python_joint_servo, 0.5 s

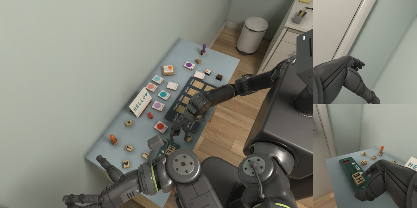R joints 23 22 -57 114 39 -59 39, 358 92 932, -32 44 -84, 82 58 0, 29, tips 13 10 104, 13 68 105, 5 37 62, -8 34 55, -18 33 50. L joints 44 119 -23 143 -144 81 -16, 407 455 1394, 96 16 -23, 11 -97 -20, 81, tips 13 10 103, 18 -89 104, 3 -89 105, -11 -90 102, -24 -88 86. Torso joints 820. Base. Camera 219 455 1828, 31 -44 -84, -84 -54 -3
right.servo_j([0.399, 0.380, -0.990, 1.991, 0.677, -1.031, 0.677])
right.gripper.move(0.029)
right.move_thumb(0.013, 0.010, 0.104)
right.move_index(0.013, 0.068, 0.105)
right.move_middle(0.005, 0.037, 0.062)
right.move_ring(-0.008, 0.034, 0.055)
right.move_little(-0.018, 0.033, 0.050)
left.servo_j([0.772, 2.081, -0.395, 2.490, -2.521, 1.409, -0.284])
left.gripper.move(0.081)
left.move_thumb(0.013, 0.010, 0.103)
left.move_index(0.018, -0.089, 0.104)
left.move_middle(0.003, -0.089, 0.105)
left.move_ring(-0.011, -0.090, 0.102)
left.move_little(-0.024, -0.088, 0.086)
torso.move(0.820)
base.move(0.000, 0.000, 0.000)

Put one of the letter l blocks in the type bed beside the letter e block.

right.servo_j([0.611, 0.498, -1.054, 1.790, 1.442, -1.135, -0.135])
left.servo_j([0.774, 2.082, -0.397, 2.490, -2.521, 1.408, -0.284])
